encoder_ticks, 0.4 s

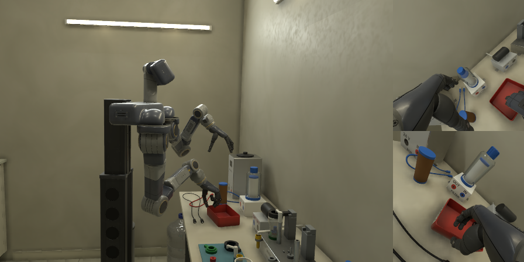R joints -89 22 27 88 -36 -81 43, 319 176 75, 0 0 -100, 96 27 0, 23, tips 15 28 124, 24 66 126, 7 66 125, -10 40 66, -22 39 59. L joints -105 -67 136 130 71 -111 32, 366 297 340, 0 0 -100, -100 0 0, 96, tips 15 12 123, 21 -106 124, 4 -106 125, -13 -107 122, -28 -104 102. Torso joints 594. Base. Camera 274 -1431 622, -2 99 -10, 100 3 2
1031,2300,2356,3053,1637,1130,2540,23,15,28,124,24,66,126,7,66,125,-10,40,66,-22,39,59,849,1290,3591,3523,2853,789,2414,96,15,12,123,21,-106,124,4,-106,125,-13,-107,122,-28,-104,102,594,0,0,2048

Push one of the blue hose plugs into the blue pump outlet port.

1075,2202,2381,3270,1716,1045,2417,23,15,28,124,24,66,126,7,65,125,-10,40,66,-21,40,59,849,1289,3591,3523,2853,789,2414,96,15,12,123,21,-106,124,4,-106,125,-13,-107,122,-28,-104,102,594,0,0,2048
